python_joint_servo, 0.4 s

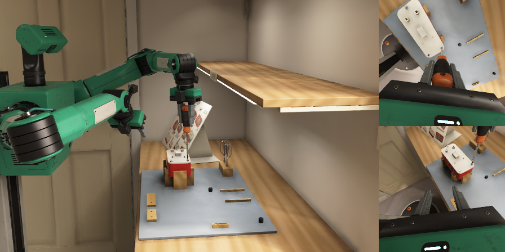R joints 106 64 -92 138 -76 43 1, 419 -96 252, 20 74 -64, 96 -27 -1, 46. L joints 115 19 -98 87 -68 91 -58, 591 25 270, 3 1 -100, 82 -58 2, 32. Torso joints 607. Base. Camera 595 -1499 577, 0 98 -21, 100 -1 -1
right.servo_j([1.856, 1.112, -1.598, 2.413, -1.325, 0.756, 0.016])
right.gripper.move(0.046)
left.servo_j([2.001, 0.325, -1.716, 1.526, -1.195, 1.581, -1.009])
left.gripper.move(0.032)
torso.move(0.607)
base.move(0.000, 0.000, 0.000)

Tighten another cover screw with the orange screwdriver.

right.servo_j([1.857, 1.112, -1.597, 2.411, -1.322, 0.757, 0.015])
left.servo_j([1.992, 0.327, -1.715, 1.532, -1.205, 1.573, -1.131])
left.gripper.move(0.023)
torso.move(0.606)
